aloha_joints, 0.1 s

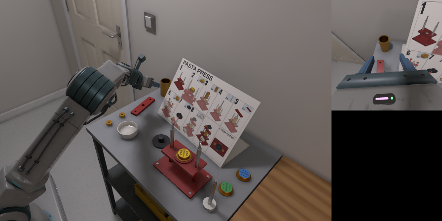R joints 1 46 49 91 77 -32 85, 701 350 1022, 74 29 -61, 38 -93 1, 73. Torso joints 506. Camera 240 -465 1641, 43 63 -65, 84 -55 2
[0.021, 0.799, 0.856, 1.596, 1.338, -0.553, 1.487, 0.66, 0.506]

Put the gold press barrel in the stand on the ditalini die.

[-0.062, 0.938, 0.830, 1.389, 1.339, -0.546, 1.393, 0.69, 0.506]
